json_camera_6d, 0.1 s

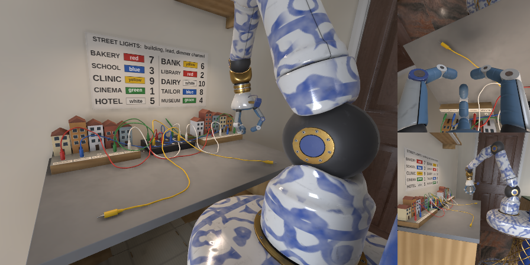R 181 -2 688, 16 96 24, -96 10 27, 28, tips 0 -22 133, 19 11 133, -19 11 133. Base. Camera 279, 4 -97 -25
{"arm": {"position": [0.181, -0.002, 0.688], "rotation": [-0.238, 0.275, -0.932, -0.957, 0.096, 0.273], "gripper": 0.028, "thumb": [0.000, -0.022, 0.133], "index": [0.019, 0.011, 0.133], "middle": [-0.019, 0.011, 0.133]}, "base": [0.000, 0.000, 0.000]}

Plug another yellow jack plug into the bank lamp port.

{"arm": {"position": [0.233, 0.035, 0.688], "rotation": [-0.185, 0.262, -0.947, -0.959, 0.162, 0.232], "gripper": 0.028, "thumb": [0.000, -0.022, 0.133], "index": [0.019, 0.011, 0.133], "middle": [-0.020, 0.012, 0.133]}, "base": [0.000, 0.000, 0.000]}
